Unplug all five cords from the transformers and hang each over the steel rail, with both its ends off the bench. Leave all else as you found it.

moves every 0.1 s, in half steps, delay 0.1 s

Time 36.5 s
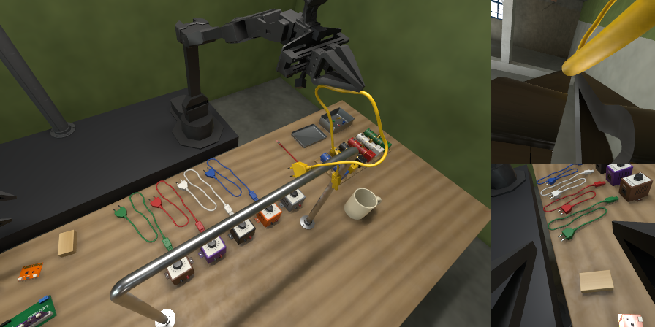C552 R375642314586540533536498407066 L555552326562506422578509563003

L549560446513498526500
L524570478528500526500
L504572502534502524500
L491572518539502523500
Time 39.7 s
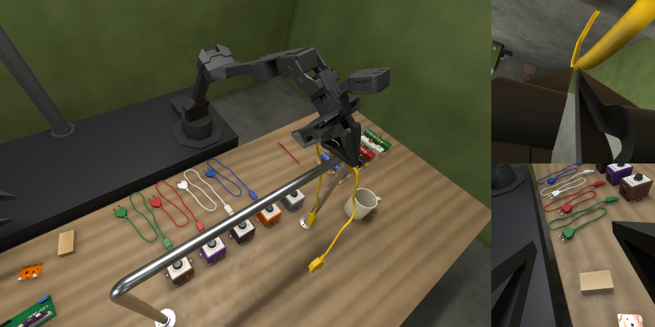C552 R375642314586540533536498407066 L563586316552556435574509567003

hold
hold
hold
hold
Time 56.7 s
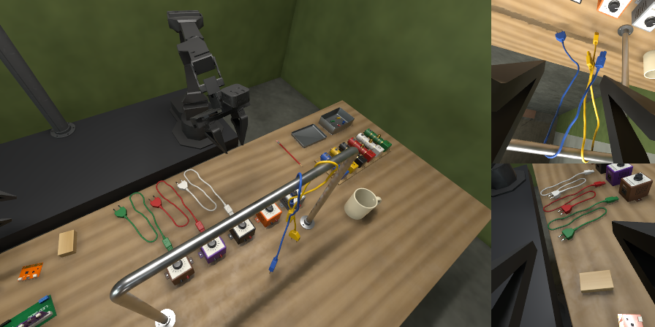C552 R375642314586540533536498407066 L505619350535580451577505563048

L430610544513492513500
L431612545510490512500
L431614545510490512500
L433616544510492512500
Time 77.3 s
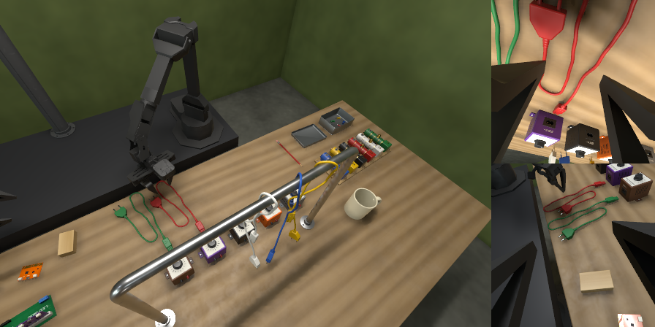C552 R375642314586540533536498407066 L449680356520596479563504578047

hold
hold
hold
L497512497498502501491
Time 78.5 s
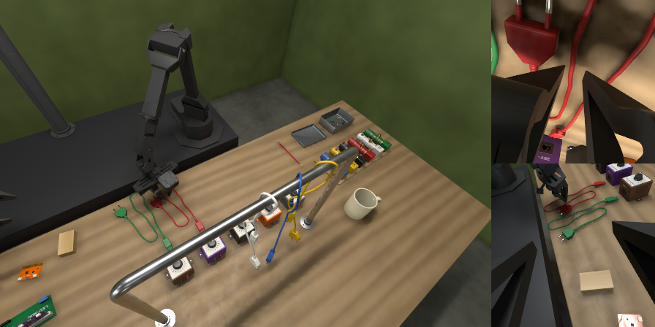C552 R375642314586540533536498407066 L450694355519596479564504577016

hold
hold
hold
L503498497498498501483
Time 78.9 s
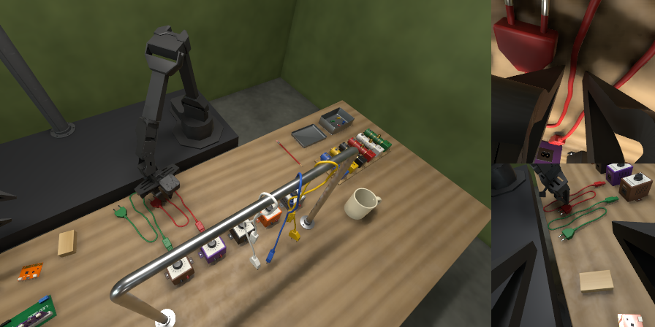C552 R375642314586540533536498407066 L450696354519596479564504577016

hold
hold
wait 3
L505476496493504495500
L503452495488508489500
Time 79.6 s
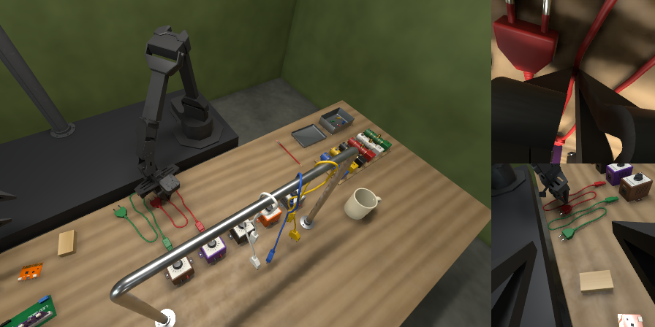C552 R375642314586540533536498407066 L450696354519596479564504577003

L503414495481518479500
L500382490474526474500
L502360490469530471500
L510350490468530469500
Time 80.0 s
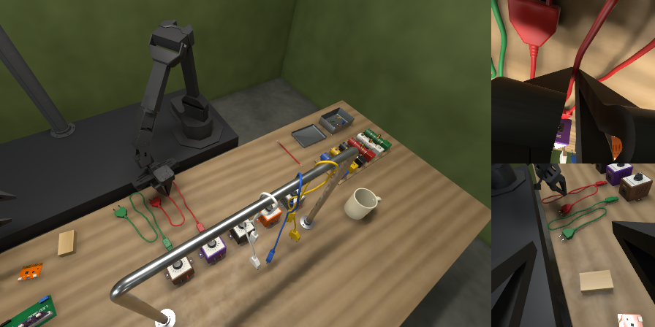C552 R375642314586540533536498407066 L451683354528591468572502569003

L517342486465528469500
L525336483465528469500
L532334479466526471500
L537332476466524474500
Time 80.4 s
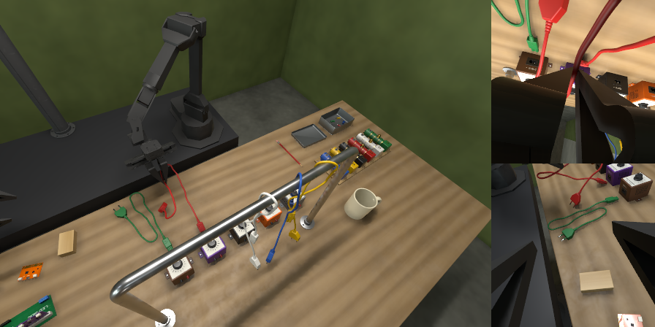C552 R375642314586540533536498407066 L455661352536579450582499557003

L541330472466520476500
L547328470465518479500
L557328469464514480500
L559326468464514480500
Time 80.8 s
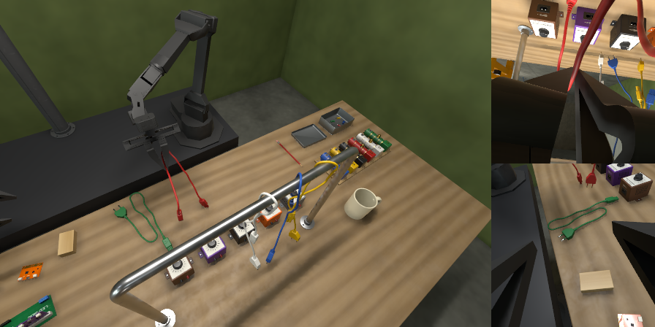C552 R375642314586540533536498407066 L462638349538565435588496547003

L559326471464514480500
L556326471465514482500
L557326472465514482500
L557326475465514482500
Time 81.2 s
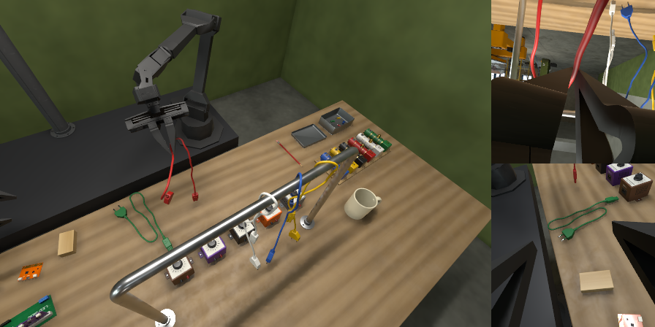C552 R375642314586540533536498407066 L470615344539551423591492541003

L556324478462514482500
L558322479462514482500
L559322481462514482500
L559320484462514482500
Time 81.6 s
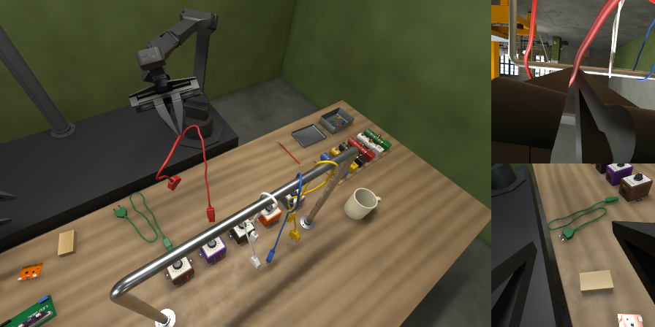C552 R375642314586540533536498407066 L477596340537536414593488535003

L558318486462514482500
L557318485463516483500
L557326475465514485500
L558336461464514490500
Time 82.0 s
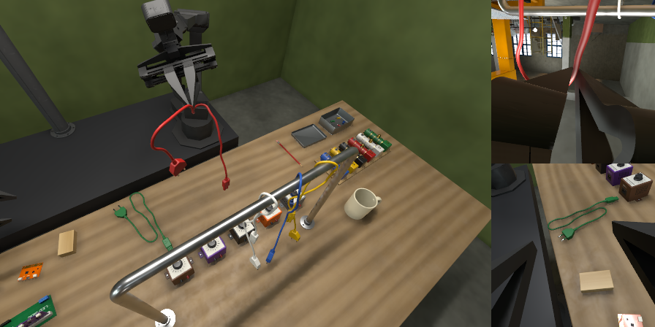C552 R375642314586540533536498407066 L487569336531517407594482528003

L558354438466510499500
L556374414469508507500
L553406391475506517500
L548434374480504523500
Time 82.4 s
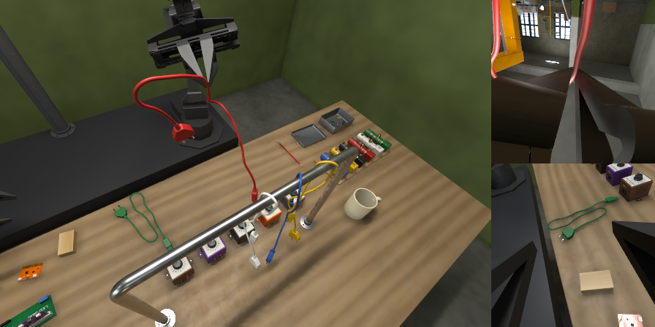C552 R375642314586540533536498407066 L496552323527505404596487526003

L544458367483502527500
L542474364484500528500
L540484365480500526500
L540494365475500523500
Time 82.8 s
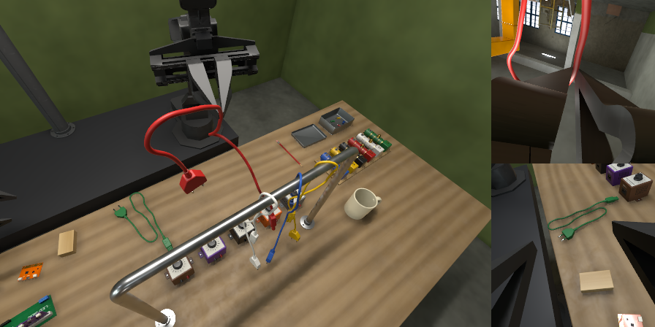C552 R375642314586540533536498407066 L502550303525504403597501525003

L541508372472500520500
L538522382475500517500
L531542414493500513500
L521558450514500512500
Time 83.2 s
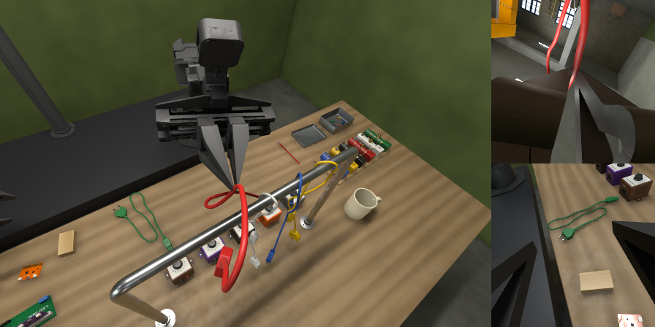C552 R375642314586540533536498407066 L507557281525498403596515524003

L512564486530500509500
L503562510541500506500
L500562523544500503500
L500560528544500501500
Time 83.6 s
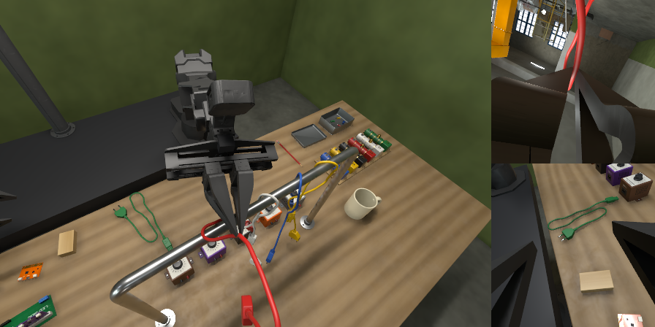C552 R375642314586540533536498407066 L508572276524518404595516526003

L501552527538500500500
L502536524531500501500
L501512520520500499500
L501492514
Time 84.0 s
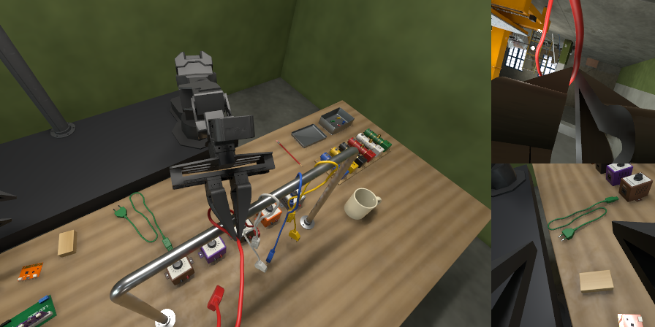C552 R375642314586540533536498407066 L508585279523542412595510529003

hold
hold
hold
L501472507493500498540
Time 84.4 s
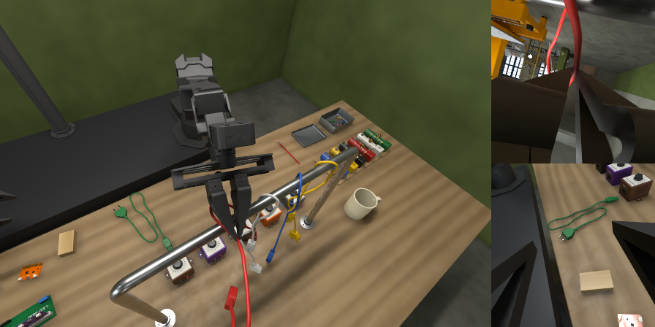C552 R375642314586540533536498407066 L508586280523544413595510530003

L501470507493500498540
L501472507493500498523
hold
hold
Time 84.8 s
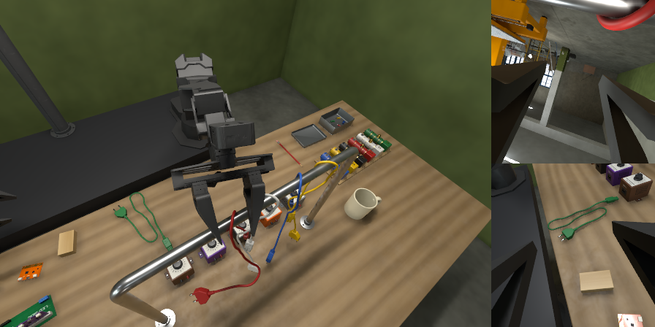C552 R375642314586540533536498407066 L508586280523544413595510530047

hold
hold
hold
hold
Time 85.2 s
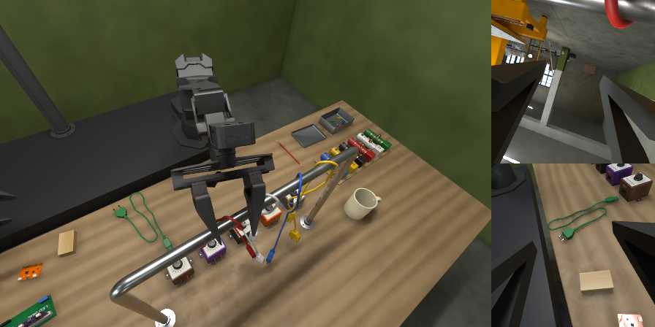C552 R375642314586540533536498407066 L508585280523544413595510530047

L498460522496502495500
L493444542498502491500
L485422574503506488500
L475398610506506485500
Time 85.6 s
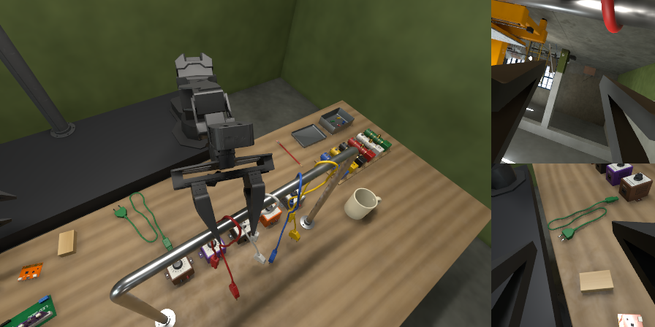C552 R375642314586540533536498407066 L508586281522546414595508529047

L465400638512506490500
L459426656519504495500
L448470655524500501500
L437508645525496506500
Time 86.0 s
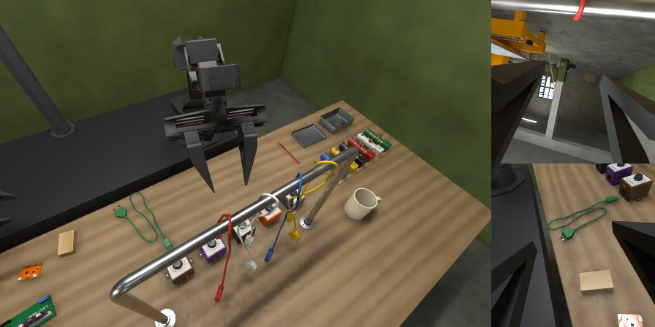C552 R375642314586540533536498407066 L504577299522554419596501527047

L422546617523492510500
L412574589519488511500
L408594564516486510500
L408602551513484510500
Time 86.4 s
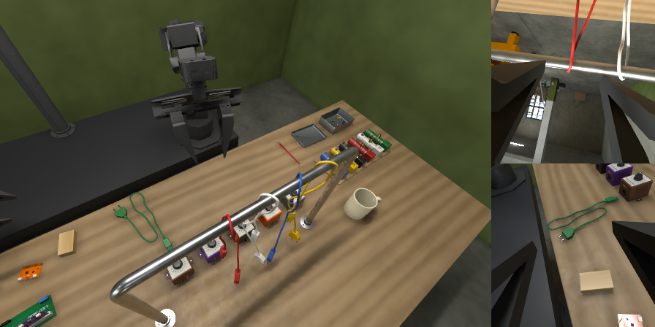C552 R375642314586540533536498407066 L492590317523568430594503534047

L410602547512484508500
L411600546510482510500
L411600543510482510500
L412602540510482510500
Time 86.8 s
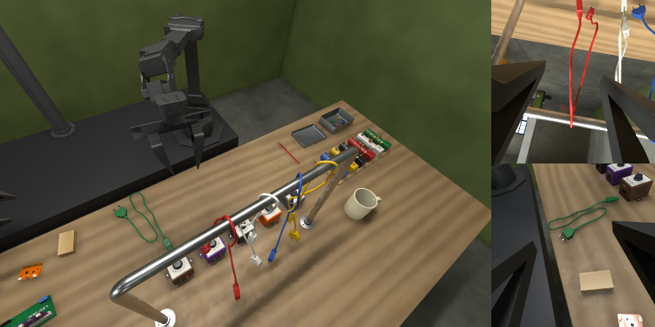C552 R375642314586540533536498407066 L478609323525576440590505544047

L413604539512484508500
L413604539512484508500
L415604538510484510500
L414608536513482510500
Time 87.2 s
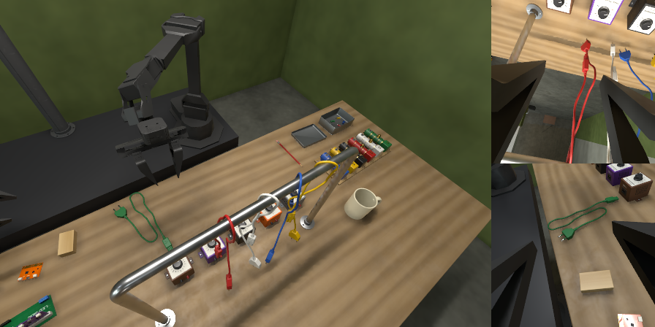C552 R375642314586540533536498407066 L464628329526582449584507554047

L414614533513482510500
L413616532516482510500
L413618532514484512500
L410618531514484512500
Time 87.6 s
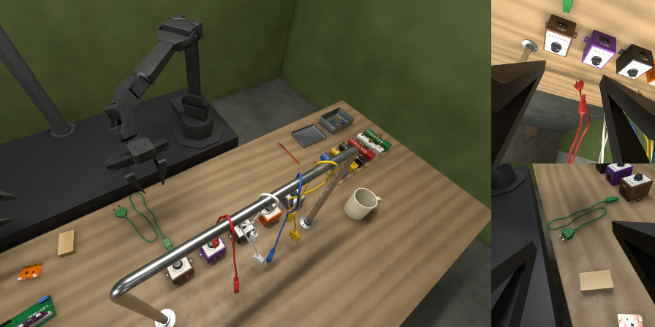C552 R375642314586540533536498407066 L451647334526588460577506564047

L410618531514484512500
L408618533514484512500
L408618533514482512500
L411614530514482512500
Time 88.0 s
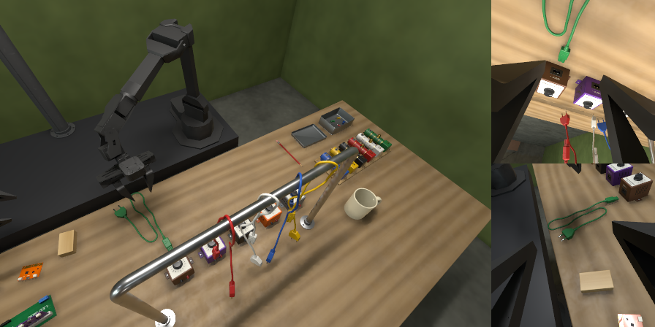C552 R375642314586540533536498407066 L439664339524592469571505571047

L423596526513486510500
L439574520509490508500
L462542510505494506500
L476516502
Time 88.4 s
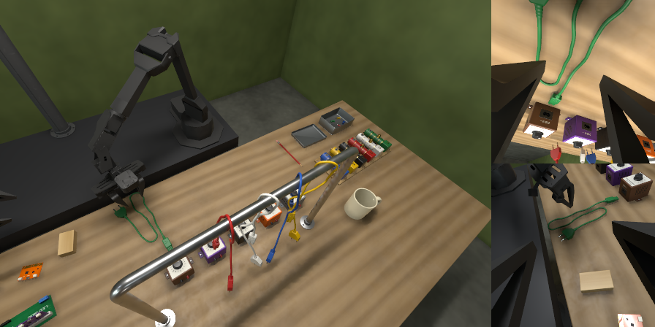C552 R375642314586540533536498407066 L428680343523595478564502576047

hold
hold
hold
hold
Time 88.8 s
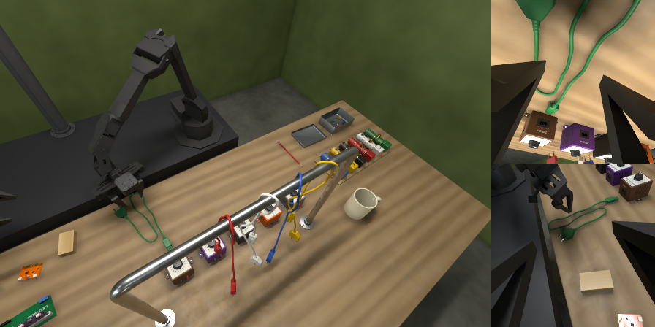C552 R375642314586540533536498407066 L427682344522595480564501577047

hold
hold
hold
hold
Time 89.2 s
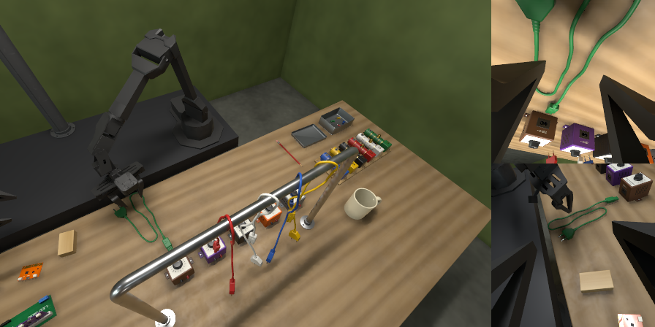C552 R375642314586540533536498407066 L427682344522595480564501577047

hold
L491490492495500504491
L495502491
L501518489495500504486
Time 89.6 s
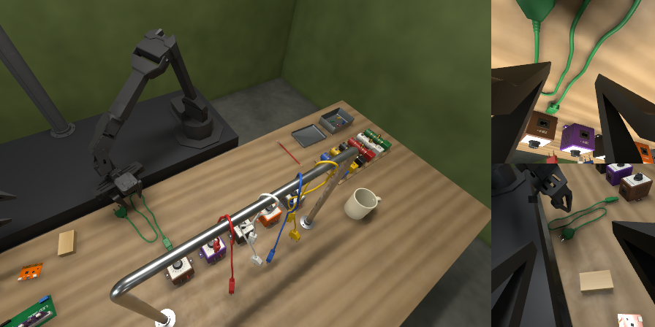C552 R375642314586540533536498407066 L427682344522595480564502577038

L508540488
L517556486497498503495
L519556485
L519548485498498501497
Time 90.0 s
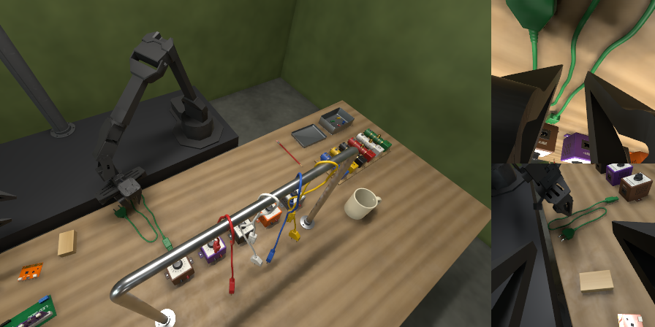C552 R375642314586540533536498407066 L428690343520596479564503577020

L514538486
L513530487
L508518488
hold
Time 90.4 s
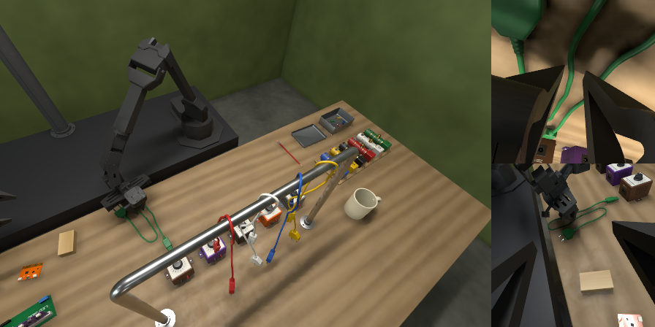C552 R375642314586540533536498407066 L430696342520596479564503577017

hold
L505500493497498500482
hold
hold
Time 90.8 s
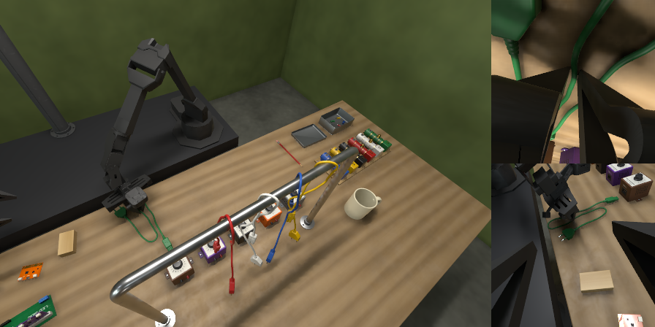C552 R375642314586540533536498407066 L430696342521596480564502577004

hold
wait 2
L500478487490506498500
L500454487487512493500
L501420489479520483500
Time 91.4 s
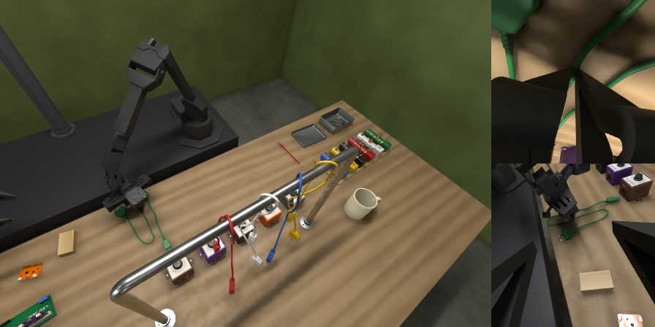C552 R375642314586540533536498407066 L431696341522595478564502576003

L497382490472528479500
L497356490467532475500
L503344488466534474500
L514336486465532472500
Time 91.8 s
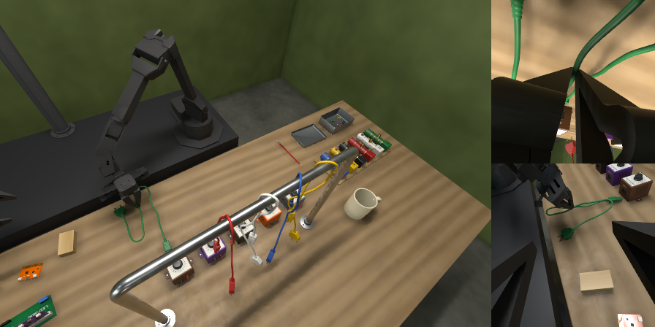C552 R375642314586540533536498407066 L431682341529589465575502567004

L527332486465532472500
L537330486464530475500
L544330485464526478500
L550332483465524479500
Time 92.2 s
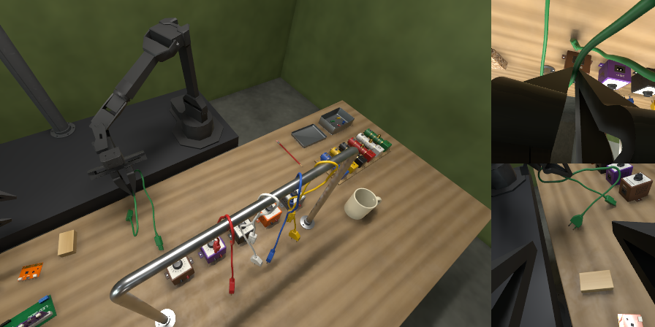C552 R375642314586540533536498407066 L435659339534577446585500553003

L559334481467520481500
L567336482465518482500
L573334482466516484500
L571332484465516485500
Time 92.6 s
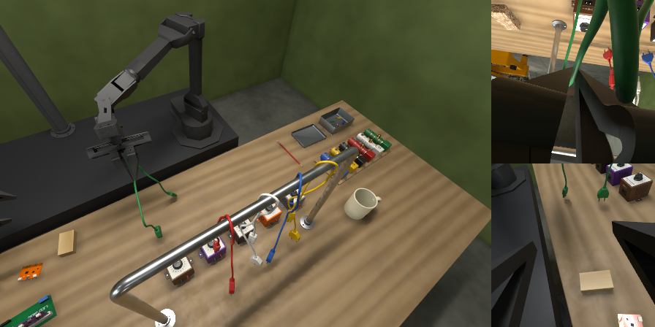C552 R375642314586540533536498407066 L444637336534563431590497542003

L569330483465516485500
L567324482463516486500
L569322483462518484500
L570322485462518484500
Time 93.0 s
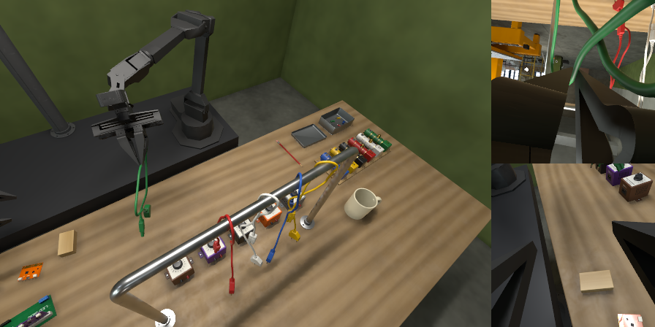C552 R375642314586540533536498407066 L454615334532550419594494534003

L568322486462516484500
L568322489463516486500
L568322489463516486500
L569320490463518486500
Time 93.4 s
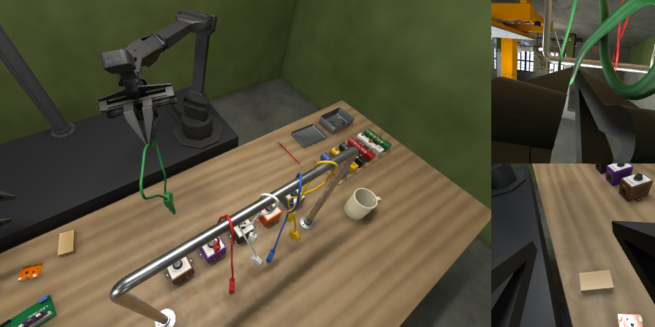C552 R375642314586540533536498407066 L465590330527532409596488525003

L569320490463518486500
L568320489462516487500
L565322481461516490500
L560338457463514496500
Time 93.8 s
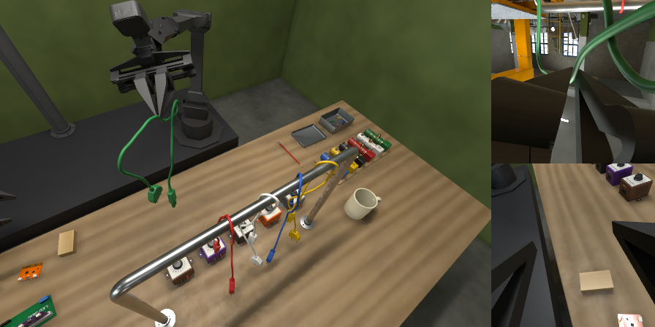C552 R375642314586540533536498407066 L475567327520515403597482517003

L556360429468512505500
L549390402474508516500
L542418379479506522500
L533444366486504527500
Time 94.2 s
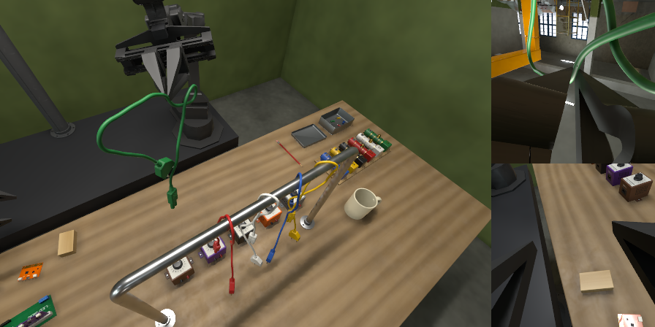C552 R375642314586540533536498407066 L483552315515505401598486514003

L528464359488502527500
L525478359484500528500
L525486362477500529500
L526498369466502525500
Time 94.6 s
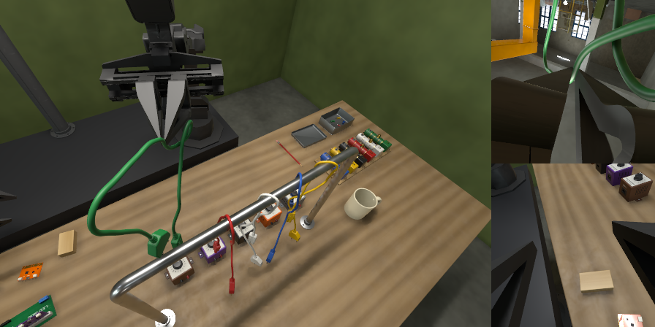C552 R375642314586540533536498407066 L486551291513503401599502513003

L524508380461502521500
L523532404471500515500
L517552432492500512500
L512564464514500504500
